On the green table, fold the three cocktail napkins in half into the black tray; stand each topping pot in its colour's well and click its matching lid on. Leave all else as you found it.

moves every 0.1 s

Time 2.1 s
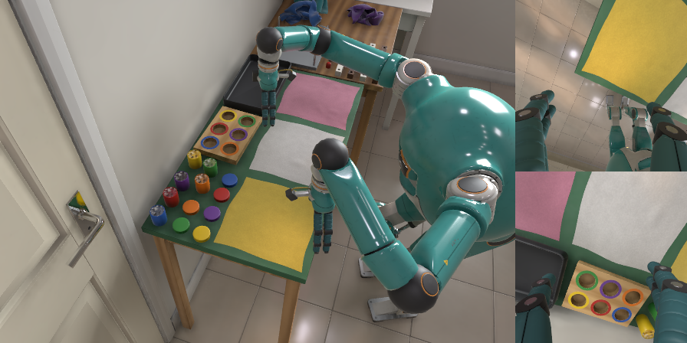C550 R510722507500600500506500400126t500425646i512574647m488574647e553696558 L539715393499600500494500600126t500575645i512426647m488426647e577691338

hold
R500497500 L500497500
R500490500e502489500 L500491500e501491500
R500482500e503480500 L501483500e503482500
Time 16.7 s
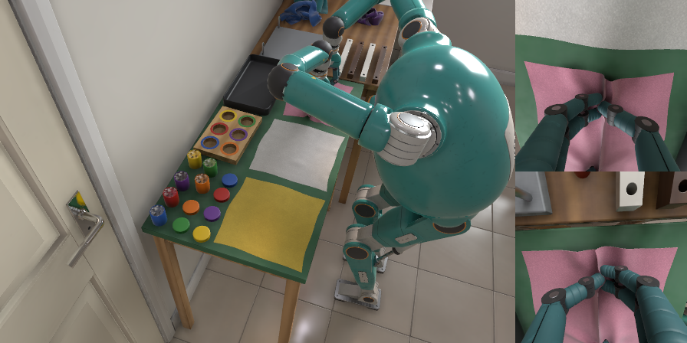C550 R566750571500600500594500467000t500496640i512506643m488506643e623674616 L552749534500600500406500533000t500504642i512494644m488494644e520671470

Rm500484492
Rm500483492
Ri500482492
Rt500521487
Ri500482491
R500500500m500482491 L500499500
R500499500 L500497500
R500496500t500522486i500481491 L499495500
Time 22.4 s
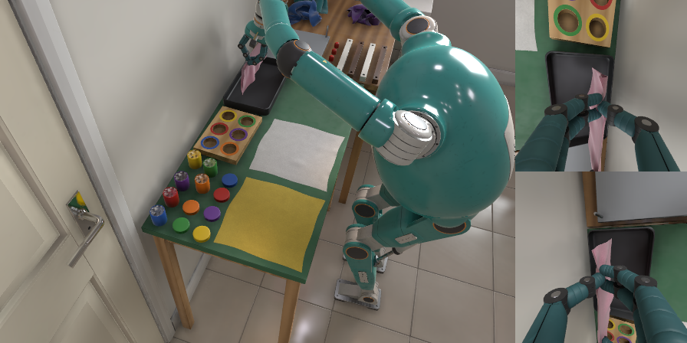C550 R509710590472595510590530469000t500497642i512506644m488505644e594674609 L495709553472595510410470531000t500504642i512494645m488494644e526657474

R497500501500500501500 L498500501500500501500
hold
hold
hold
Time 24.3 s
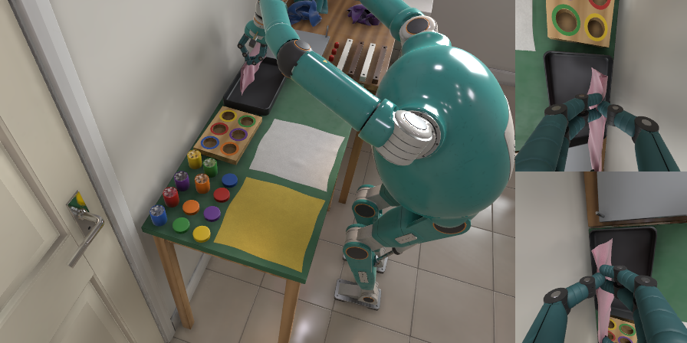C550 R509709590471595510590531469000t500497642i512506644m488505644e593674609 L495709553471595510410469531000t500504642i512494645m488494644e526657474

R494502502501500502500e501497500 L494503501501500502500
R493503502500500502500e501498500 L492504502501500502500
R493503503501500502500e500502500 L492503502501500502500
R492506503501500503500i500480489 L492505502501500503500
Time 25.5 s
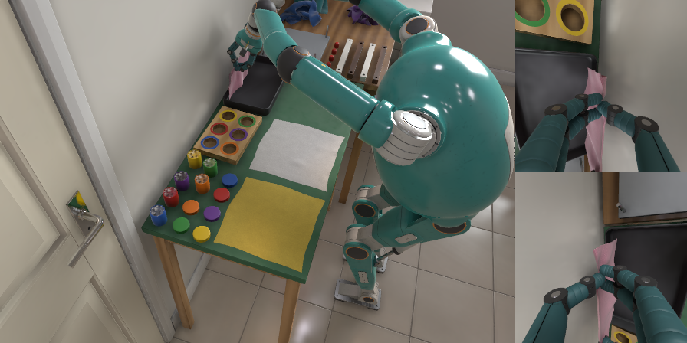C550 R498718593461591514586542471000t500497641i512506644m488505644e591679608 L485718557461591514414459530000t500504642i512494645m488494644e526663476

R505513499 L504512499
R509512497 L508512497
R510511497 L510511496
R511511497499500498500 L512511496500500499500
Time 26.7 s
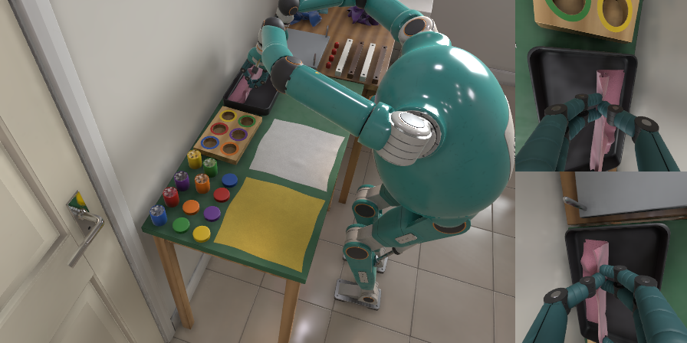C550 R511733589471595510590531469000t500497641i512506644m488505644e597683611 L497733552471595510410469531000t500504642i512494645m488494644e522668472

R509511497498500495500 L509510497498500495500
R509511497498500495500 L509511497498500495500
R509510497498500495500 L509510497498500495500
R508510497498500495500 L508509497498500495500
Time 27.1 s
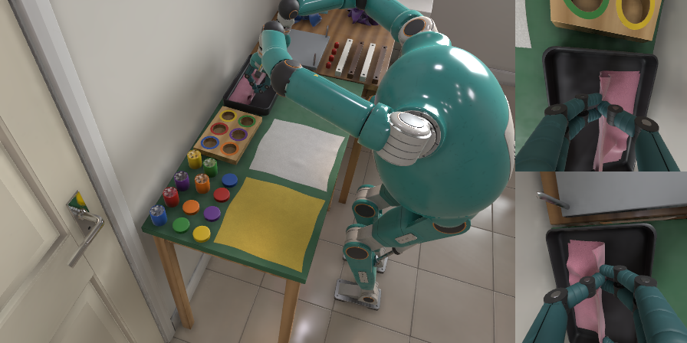C550 R515738587478597508592524468000t500497642i512506644m488505644e598684611 L502738551478597507408477532000t500504642i512494644m488494644e522671473

R507509498499500495500 L507509497499500495500
R507509498499500495500 L507509497499500495500
R507508498498500496500 L506508498499499496500
R506508498498500496500 L505508498498499496500
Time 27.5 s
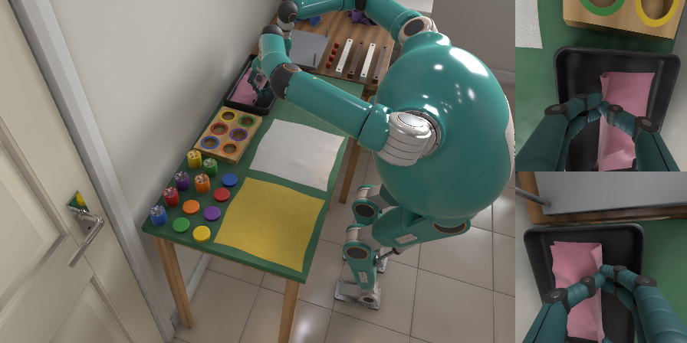C550 R519742586484599505593516468000t500497642i512505644m488505644e597686610 L505742550485599506407484532000t500504642i512494644m488494644e522674473

R505507499499500496500 L505507498498500496500
R504507499499500496500 L505507498499500497500
R504505499499500497500 L504506498499500497500
hold
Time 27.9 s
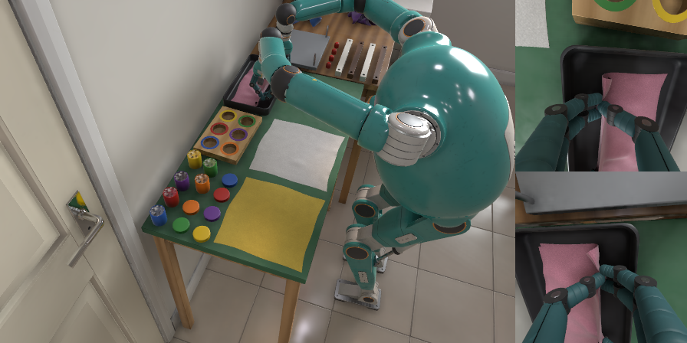C550 R521745585490599503594511468000t500497642i512505644m488505644e596687610 L507745549490599503406489533000t500504642i512494644m488494644e523676474

R501501500
hold
hold
R501501500499500498500 L501501500500500499500
R502502500499500497500 L502502499499500497500
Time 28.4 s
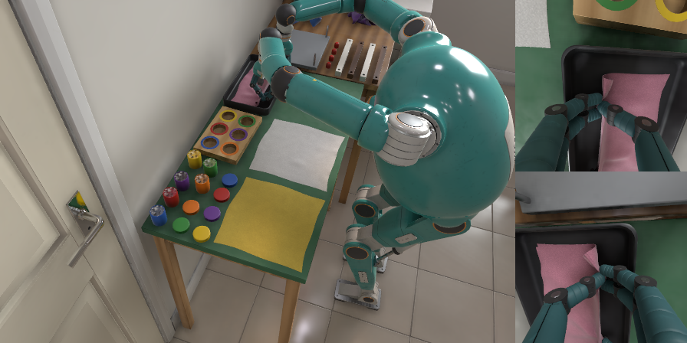C550 R521745585491600503594509467000t500497642i512505644m488505644e596687610 L507745549491600503406490533000t500504642i512494644m488494644e523676474

R502503499499500496500 L503504499498500495500
R503503499498500495500 L503504499498500495500
R503504500498500495500 L503503499499500495500
R502504500499500496500 L502503499499500496500
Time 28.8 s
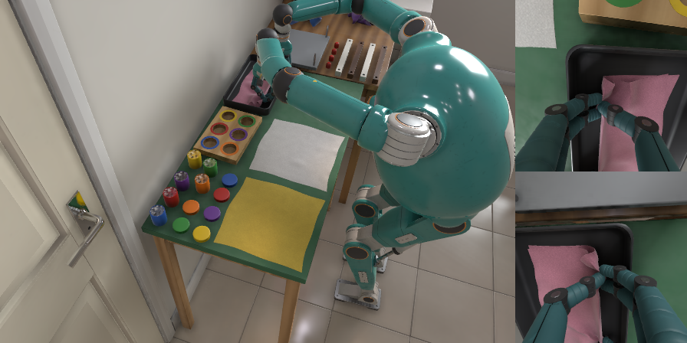C550 R522746585498600500594502467000t500497642i512505644m488505644e594688609 L509746548498600501406498533000t500504642i512494644m488494644e524678475

R502503499500500497500
Li500520489
R501501500
L501500499
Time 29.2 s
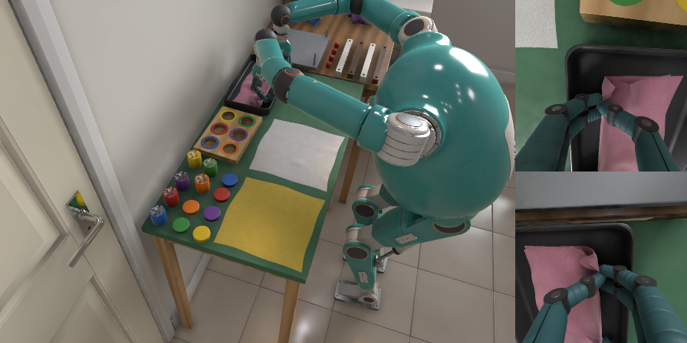C550 R523747585500600500594500467000t500497642i512505644m488505644e593688608 L509747548500600500406500533000t500504642i512494644m488494644e524679476

hold
hold
Lt500495497
Lt500518503
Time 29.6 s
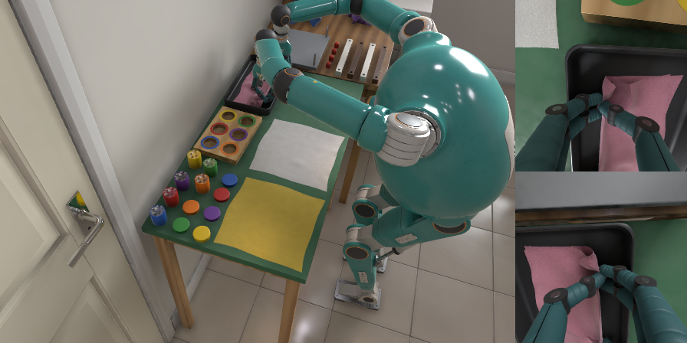C550 R523747585500600500595500467000t500497642i512505644m488505644e593688608 L509747548500600500406500533000t500506643i512496644m488496644e524679475

hold
hold
Lt500504501
L499501500
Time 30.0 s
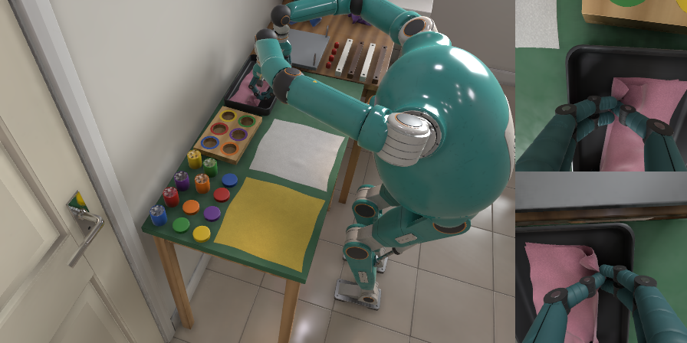C550 R523747585500600500594500467000t500497642i512505644m488505644e593688608 L509747548500600500406500533000t500522645i512512635m488511635e524679475

hold
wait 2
Rt500487503
Rt500481504
hold
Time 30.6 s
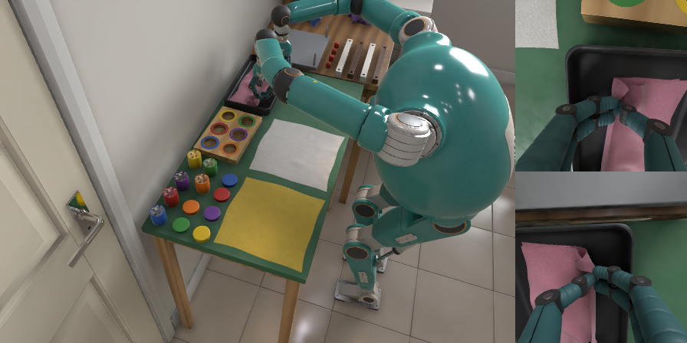C550 R523747585500600500594500467000t500482645i512493638m488493638e593688609 L509747548500600500406500533000t500522645i512512635m488512635e524679475

hold
Lm500502499
hold
hold
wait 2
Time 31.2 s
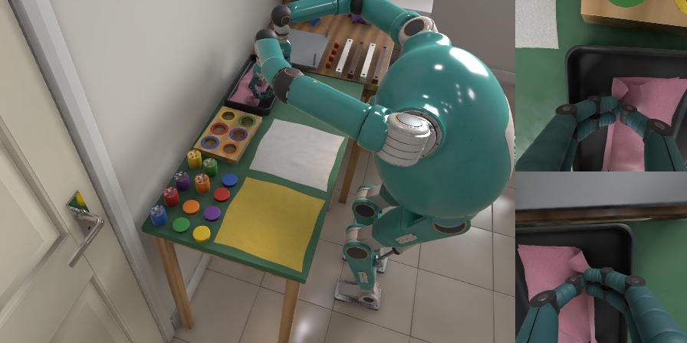C550 R523747585500600500595500467000t500477646i512487634m488487634e593688609 L509747548500600500406500533000t500522645i512512635m488513635e524679475

R498496501500500501500 L499497501
R497492501 L497493501500500500500
R496488501500500502500 L496489502500500501500
R495486502 L495486502501500502500
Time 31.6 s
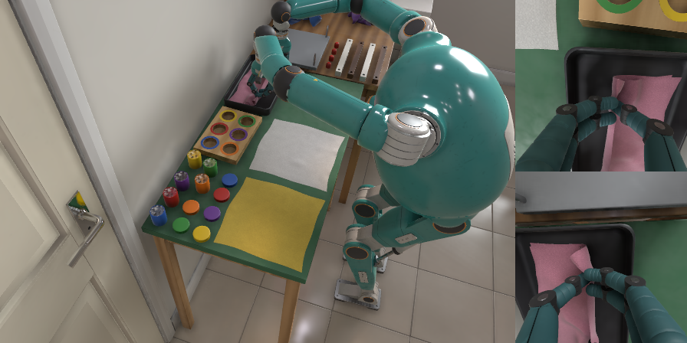C550 R521743585498600500594502467000t500477646i512486634m488487634e593687609 L508743549499600500406499533000t500523646i512513634m488514634e524677476

R495485502501500502500 L496484502501500502500
R496483501501500502500e498489500 L496483501501500502500
R498481501501500502500 L497482501501500502500
R499480501501500502500 L499480501501500502500
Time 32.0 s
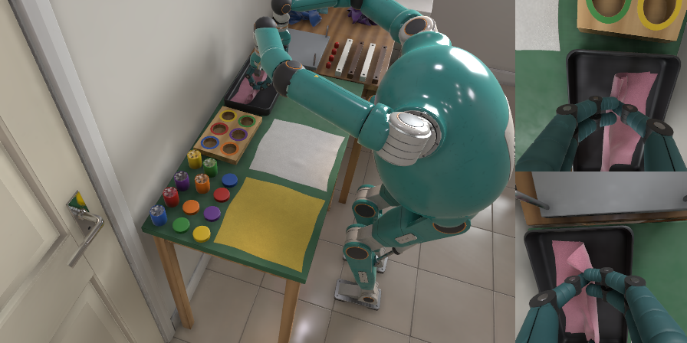C550 R520735586495600502594505467000t500477646i512486634m488487634e593683609 L506735549495600502406495533000t500523646i512514634m488514634e524673475

R500480500 L500479500500500502500
R500479500500500501500 L500478500500500502500
R500478500500500502500 L499478500
R500479500 L500479500500500501500
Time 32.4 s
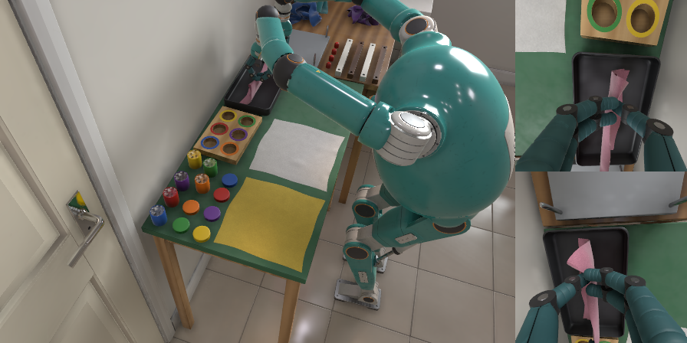C550 R520726586493600502594508467000t500477646i512486634m488487634e594679609 L506726549493600502406493533000t500523646i512514634m488514634e524667474

R501480499501500501500 L502479500
R504480499 L504481499500500501500
R508484497 L508484497
R512488496 L511488496
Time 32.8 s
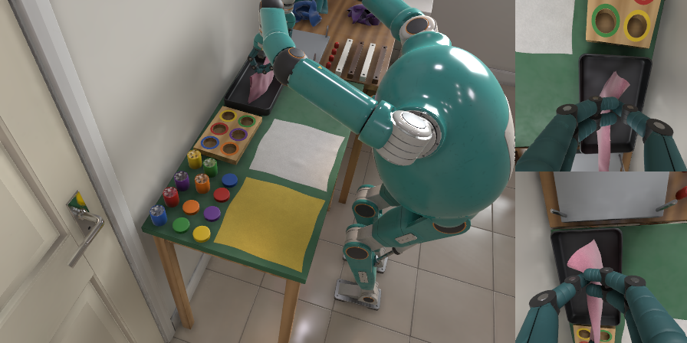C550 R522718585492600503594509467000t500477646i512486634m488487634e595676610 L509718548492600502406491533000t500523646i512514634m488514634e524662473

R513494495 L513493496
R513499496 L513498495
R512501497 L512502496
R510502497 L510502497
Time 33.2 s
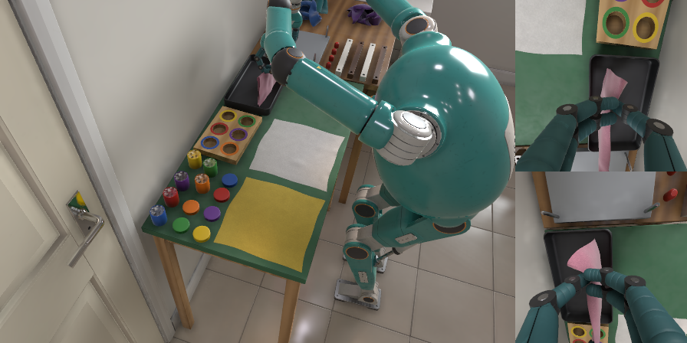C550 R528717583492600503594509467000t500477646i512486634m488487634e599674611 L514717546492600502406491533000t500523646i512514634m488514634e522660470

R506502498 L506502498
hold
hold
hold
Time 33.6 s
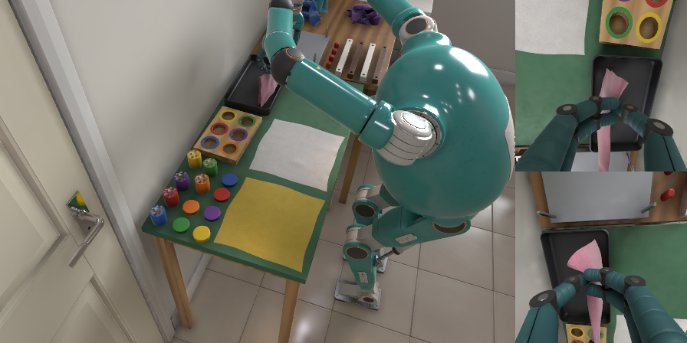C550 R529718583492600503594509467000t500477646i512486634m488487634e600674612 L515718546492600502406492533000t500523646i512514634m488514634e522660470

hold
hold
hold
hold
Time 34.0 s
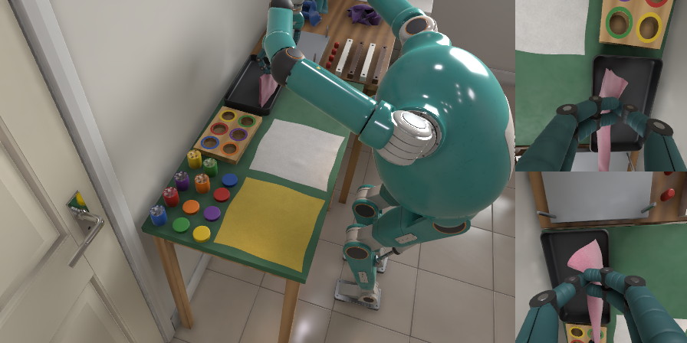C550 R529718583492600503594509467000t500477646i512486634m488487634e600674612 L515718546492600502406492533000t500523646i512514634m488514634e522660470

hold
hold
L500500500501500500500
hold
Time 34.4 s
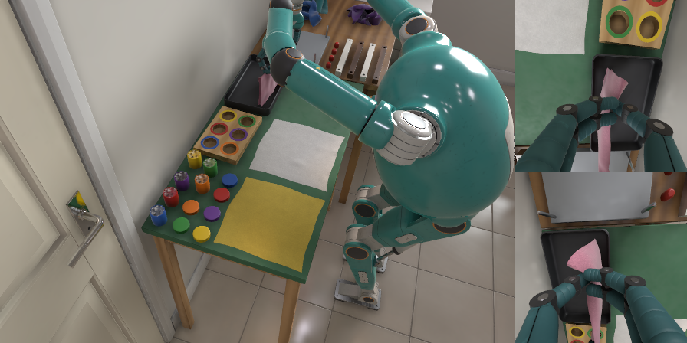C550 R529718583492600503594509467000t500477646i512486634m488487634e600674612 L515718546492600503406491533000t500523646i512514634m488514634e522660469

hold
hold
hold
hold
hold
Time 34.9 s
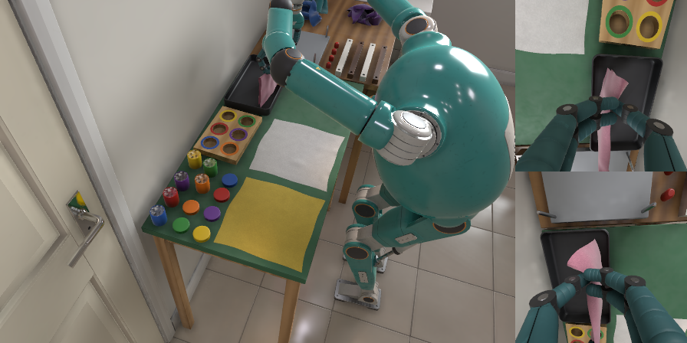C550 R529718583492600503594509467000t500477646i512486634m488487634e600674612 L515718546492600503406491533000t500523646i512514634m488514634e521660469

hold
hold
R501503499 L500502500
R501506499 L501505500
R500507500 L501508500
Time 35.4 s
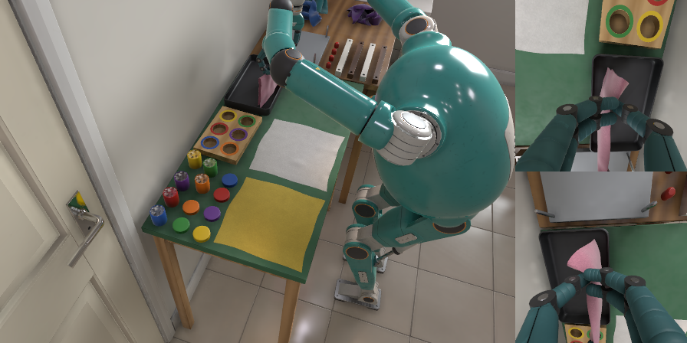C550 R529719582492600503594509468000t500477646i512486634m488487634e600675612 L515719546492600503406491533000t500523646i512514634m488514634e521661469

R499507501 L499508500
R496508502 L496507501
R493508503 L493507502t500499500
R491507503500500501500 L491508503
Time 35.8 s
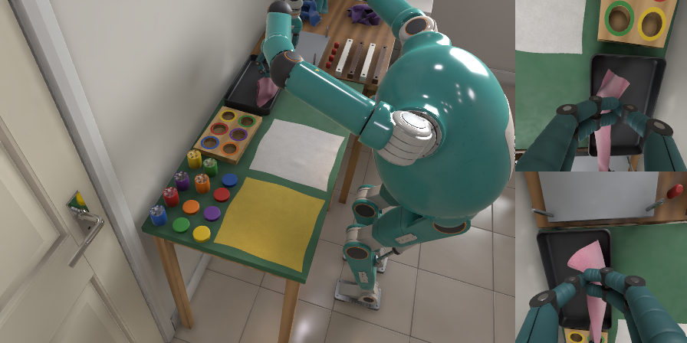C550 R527722583492600503594508468000t500477646i512486634m488487634e599677611 L514722546492600503406491533000t500523646i512514634m488514634e521663470

R491507503 L491508503500500501500
R491508503 L491508503
R491508503501500501500 L490508503500500501500t500499499
R490508503 L490508503500500501500
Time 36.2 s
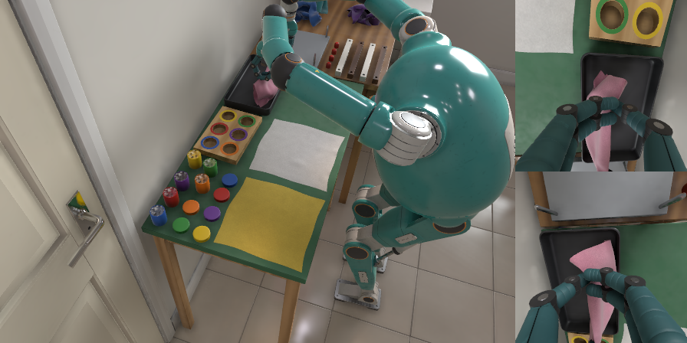C550 R523726585491600503594510467000t500477646i512486634m488487634e597679611 L509726548491600503406490533000t500522646i512514634m488514634e522665472

R490508503500500502500 L490508503501500502500
R490509503500500502500 L490509504
R490510504501500502500 L490510504501500501500
R490510504 L490511503500500502500
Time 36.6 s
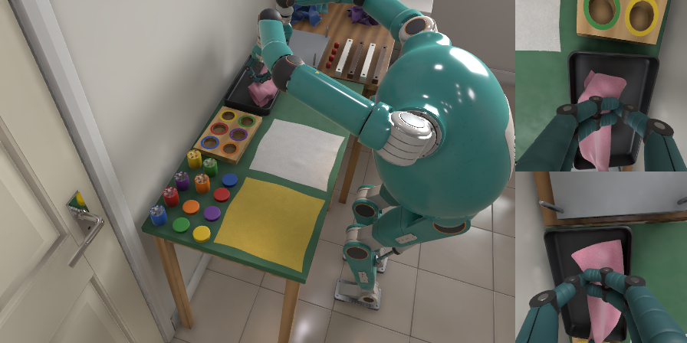C550 R519730586489599504594512468000t500477646i512486634m488487634e595681610 L505730550489599504406489533000t500522645i512514634m488514634e523668473

R490511503500500502500e495502498 L490511503500500502500t500498499
R490511503t500501499 L491511504501500502500t500497499
R491510504501500502500 L491510503
R491510503501500502500 L490510503501500502500t500497499
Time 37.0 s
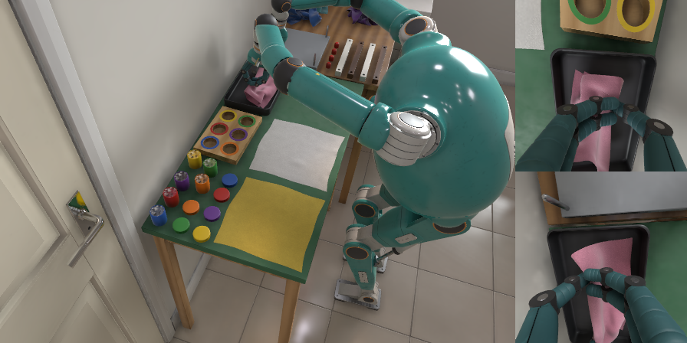C550 R514734588486599505594514468000t500477645i512486634m488487634e593683609 L501734551487599505406486532000t500522645i512514633m488514634e524671475

R491510503 L490511503
R491511503501500501500 L491511503t500496498
R491511503501500502500t500502500 L492511503500500502500
R492510503t500503499 L492510502
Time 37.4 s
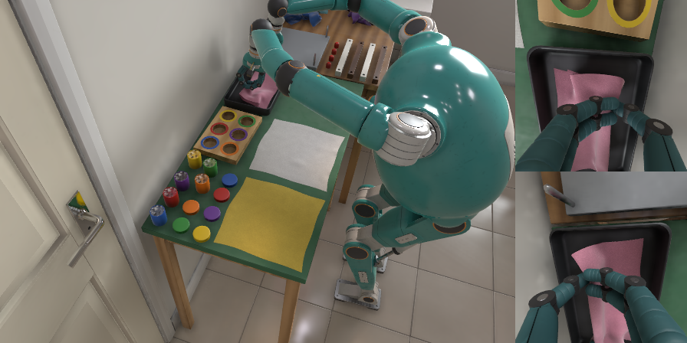C550 R510739589484599506593517468000t500477645i512486633m488486634e591685608 L497739552484599505407484532000t500522644i512514633m488514634e526675478

R492509503500500501500 L492509502501500502500
R492509503500500502500t500503498 L492509503
R492509503 L493510503t500496498
R493509502501500501500t500504498 L493509502500500501500
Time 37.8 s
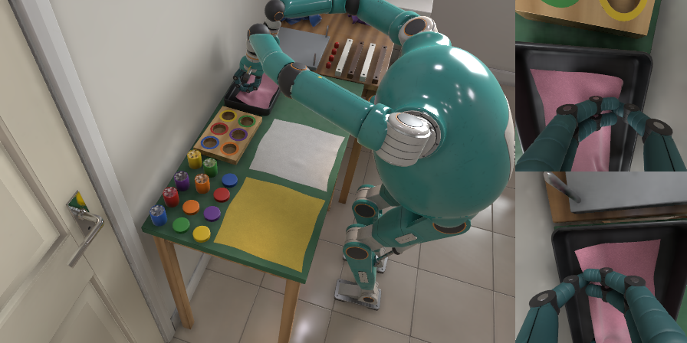C550 R507743590482598506593518468000t500478645i512486633m488486634e589688607 L493743554483598506407482532000t500522644i512514633m488514633e528678480

R494508502 L493508502
R494507502 L494507502t500495498
R494506503500500501500 L494506502501500501500
R495505502501501502500t500505498 L495505502501500502500
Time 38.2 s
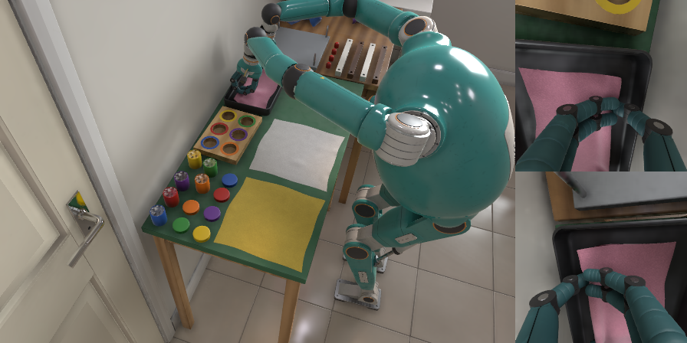C550 R504746591482598506593519468000t500478644i512485633m488486633e587689605 L490746555482598507407481532000t500522644i512514633m488514633e531681483

R496504501 L495504501
R498502501500500501500 L497503500
Rt500505497
R500500501 L500500500
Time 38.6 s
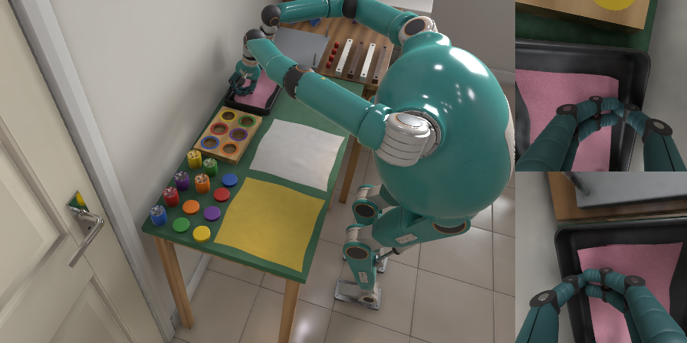C550 R503747592480598507592521468000t500478644i512485633m488486633e587690605 L489747555481598507408479532000t500522644i512514633m488515633e532682483

hold
hold
Lt500514500i500487507m500486507
Lt500500498i500481512m500480512
Lt500494497m500482511
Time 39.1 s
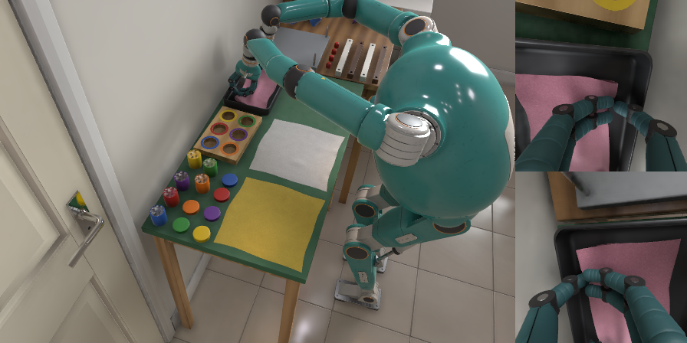C550 R503747592480598507592521468000t500478644i512485632m488486633e587690605 L489747555480598507408479532005t500527644i512504639m488505639e532682483

Lt500488496i500490506m500489506
Rt500506497
hold
Lt500498499
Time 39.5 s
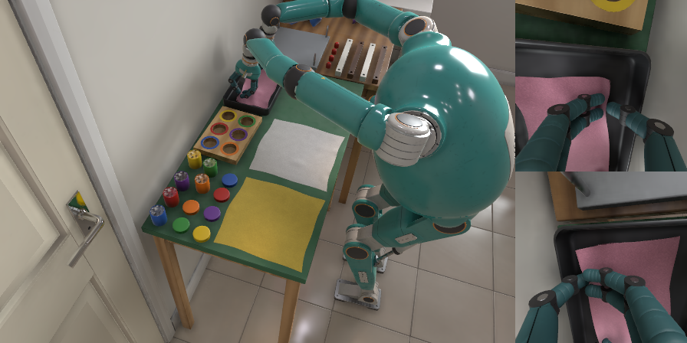C550 R503747592480598507592521468000t500478644i512485632m488486633e587690605 L489747555480598507408479532002t500515640i512497644m488496644e532682483

hold
hold
hold
Rt500488500i500512507m500513508
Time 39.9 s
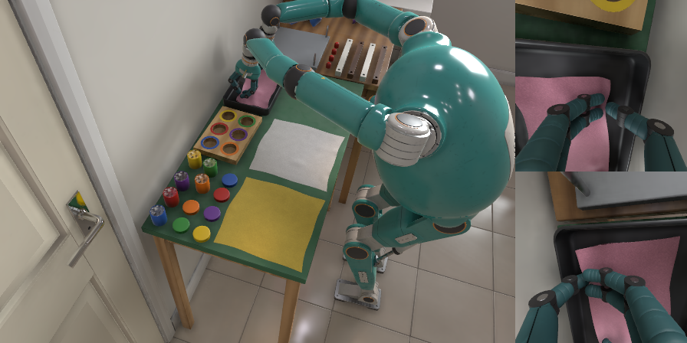C550 R503747592480598507592521468000t500478644i512485632m488486633e587690605 L489747555480598507408479532001t500515640i512497644m488496644e532682483

Rt500502498i500520512m500519512
Rt500506498m500517510
Rt500509498i500511507m500510506
Ri500505503
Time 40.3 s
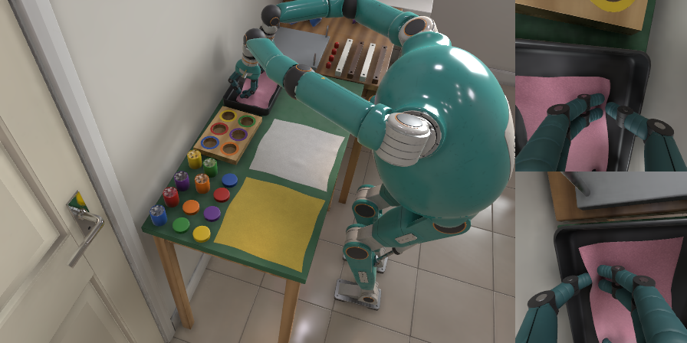C550 R503747592480598507592521468006t500481642i512504644m488504645e587690605 L489747555480598507408479532001t500514639i512497644m488496644e532682483

Rt500499501m500502501
Rt500494504
hold
hold
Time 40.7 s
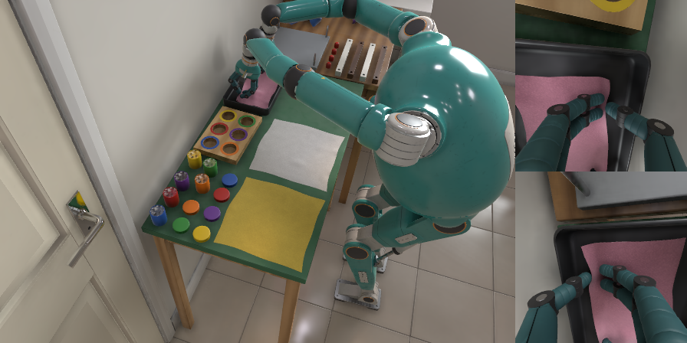C550 R503747592480598507592521468012t500477645i512506645m488506646e587690605 L489747555480598507408479532001t500514639i512497644m488496644e532682483

hold
hold
R500494500 L501496500
R500488500 L501490501
R500483500500500499500 L500484501500500499500
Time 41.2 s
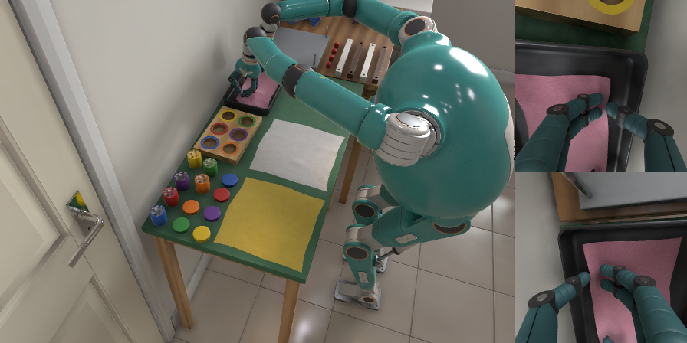C550 R503745592480598507592521468013t500476646i512506645m488506646e587689605 L489745555480598507408479532003t500514639i512495645m488494645e531681483

R501481499 L501481500
R503480499499500498500 L503480499499500499500
R505481498 L505481498499500498500
R506484498500500498500 L506483498
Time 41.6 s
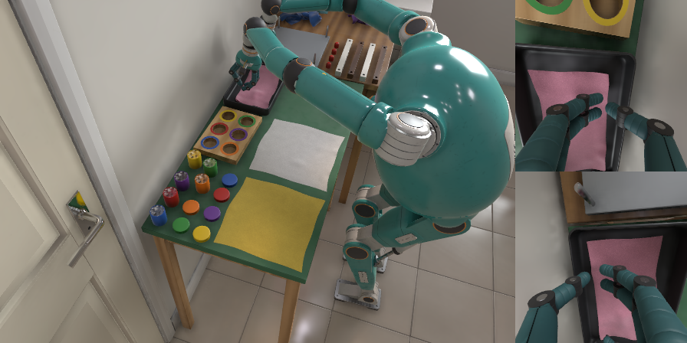C550 R504736591482598506593519468013t500476646i512506645m488506646e587685606 L490736555482598506407481532003t500514639i512495645m488494645e531676483

R506487498 L506487497499500499500
R504493499 L503492498
R501498500 L501497500500500499500
hold
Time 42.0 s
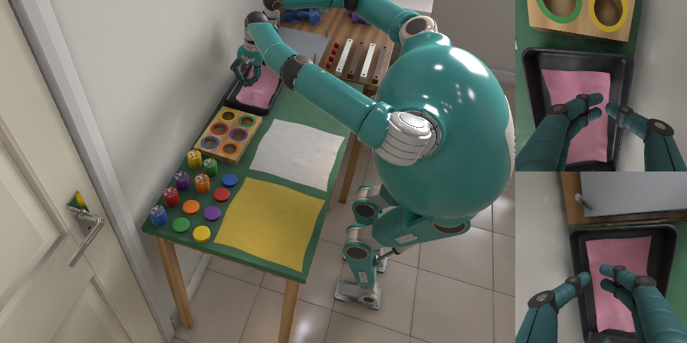C550 R506733591483598506593518468013t500476646i512506645m488506646e587684606 L492732554484598506407483532003t500514639i512495645m488494645e530673481

hold
hold
hold
R504498493499500499500t500499500i500518501m500518501 L504499494t500512506i500481501m500481501
R508497486t500491500i500526501m500526501 L507497487t500520506i500473501m500473501
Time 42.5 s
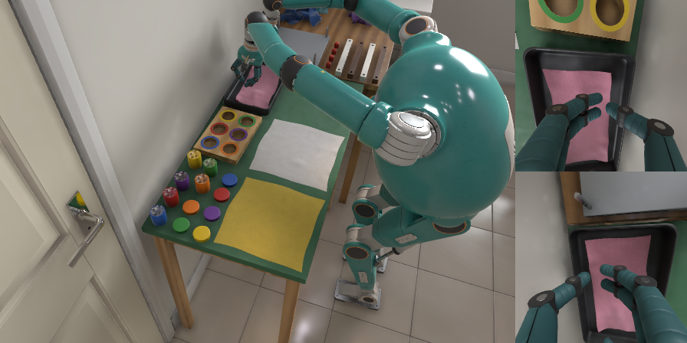C550 R506733590484599505593517467017t500476646i512509646m488509646e587684606 L493733553484599505407483532010t500517641i512491646m488490646e528672480

R510496481t500490500i500524501m500524501 L509495481500500499500i500476501m500477501
R511496479500500499500i500514500 L511495478500500498500
R512496476499500498500 L512496476500500498500e482486472
R513496474499500498500 L513496474499500498500e484488470
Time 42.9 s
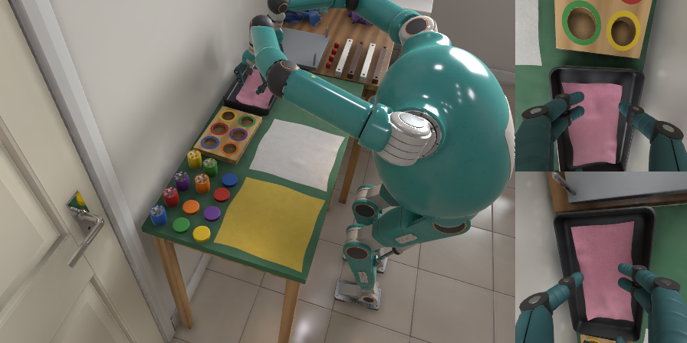C550 R511731580485599505593516467049t500466646i512532647m488532647e588683606 L497731544485599506407484532049t500534645i512468647m488468647e519667467

R515497471499500498500e497497499 L514496471499500498500e485490471
R516497469499500498500 L515497469499500497500
R515496468499500498500 L515495468499500497500
R516498467499500497500 L516497467
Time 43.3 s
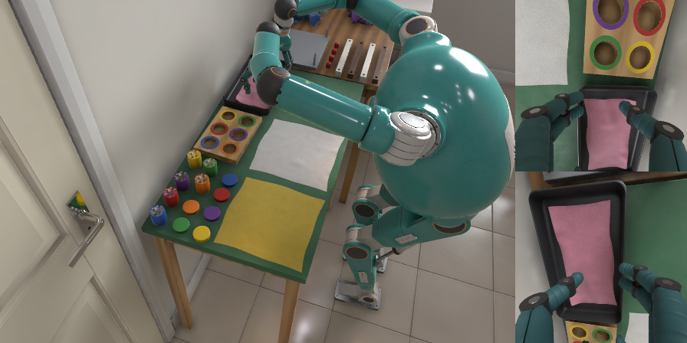C550 R518729567488599504594513467050t500466646i512533647m488533647e586682606 L504729530488599504406487532050t500534645i512467647m488467647e512663453

R516498466499500497500 L516498466499500498500
R516498465499500497500 L516499465499500497500
R517499463 L516499463499500497500
R517500462499500498500 L516499462499500497500
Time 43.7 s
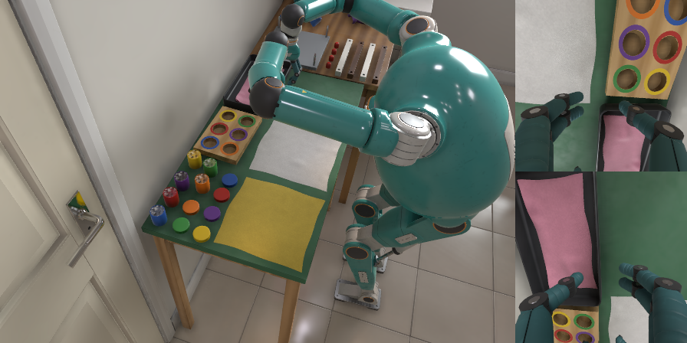C550 R525729551491600503594510467050t500466646i512533647m488533647e581683602 L511729514491600504406490532050t500534645i512467647m488467647e509660439

R516501460499500497500 L516500461498500497500
R516502458499500497500 L516502459498500497500
R516503458499500497500 L515503457
R516503458499500497500e478502480 L515503457499500498500e502496462
